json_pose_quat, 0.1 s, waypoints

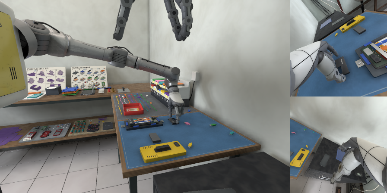R 514 -68 409, 0 0 -100, 100 0 0, 104, tips 9 -10 133, 25 112 135, 7 113 135, -11 113 131. L 680 404 25, -8 -4 -100, -25 97 -2, 52, tips 11 -4 134, 16 -98 136, 7 -47 80, -11 -44 71. Base. Camera 491 -381 364, 4 97 -25, 100 -4 -2
{"right": {"position": [0.514, -0.068, 0.409], "rotation": [0.000, 0.707, 0.707, -0.002], "gripper": 0.104, "thumb": [0.009, -0.010, 0.133], "index": [0.025, 0.112, 0.135], "middle": [0.007, 0.113, 0.135], "ring": [-0.011, 0.113, 0.131]}, "left": {"position": [0.680, 0.404, 0.025], "rotation": [0.043, 0.127, -0.991, 0.013], "gripper": 0.052, "thumb": [0.011, -0.004, 0.134], "index": [0.016, -0.098, 0.136], "middle": [0.007, -0.047, 0.080], "ring": [-0.011, -0.044, 0.071]}, "base": [0.000, 0.000, 0.000]}

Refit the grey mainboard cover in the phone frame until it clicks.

{"right": {"rotation": [0.000, 0.707, 0.707, -0.001]}, "left": {"position": [0.678, 0.403, 0.017], "rotation": [0.042, 0.133, -0.990, 0.013], "ring": [-0.011, -0.043, 0.071]}, "base": [0.001, -0.001, 0.000]}
